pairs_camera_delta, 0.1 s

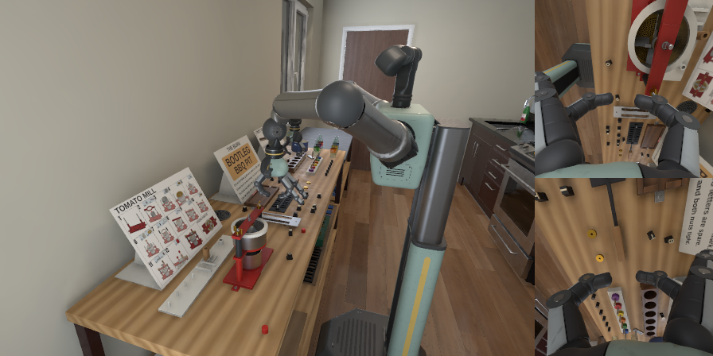R 153 -133 1710, 0 93 36, -92 -15 37, 30, tips 0 -25 129, 23 99 133, 0 23 131, -23 102 129. L 22 66 999, 0 93 37, -94 -12 31, 27, tips 0 23 129, 23 -100 131, 0 -21 131, -23 -102 129. Base. Camera 676, 1 -93 -36

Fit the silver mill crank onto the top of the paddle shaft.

R: grip=+1 thumb thumb_x=+0 thumb_y=+0 thumb_z=+0 index index_x=+0 index_y=+4 index_z=-4 middle middle_x=+0 middle_y=+0 middle_z=+0 ring ring_x=+0 ring_y=+0 ring_z=+0 | L: grip=+1 thumb thumb_x=+0 thumb_y=+0 thumb_z=+0 index index_x=+0 index_y=-3 index_z=-3 middle middle_x=+0 middle_y=+0 middle_z=+0 ring ring_x=+0 ring_y=+0 ring_z=+0 | base forward=+0 left=-64 turn_left=+0.0
